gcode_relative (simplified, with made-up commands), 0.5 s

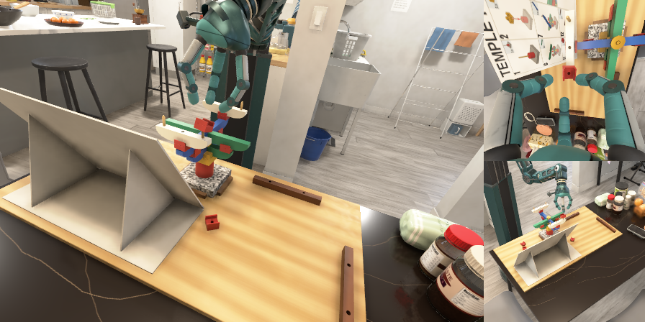R 512 -112 294, 16 -17 -97, -44 87 -23, 44, tips 0 -30 152, 26 15 152, -27 16 152. Base. Camera 955 -104 444, -83 13 -54, 8 99 12

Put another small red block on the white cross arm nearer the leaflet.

G91 G1 X-0.5 Y-3.6 Z-5.7 A-2.2 B-4.1 C-1.4 S44.2
M100 (thumb) 0.0 -2.3 1.4
M100 (index) 2.9 1.9 1.3
M100 (middle) -2.0 0.9 1.0
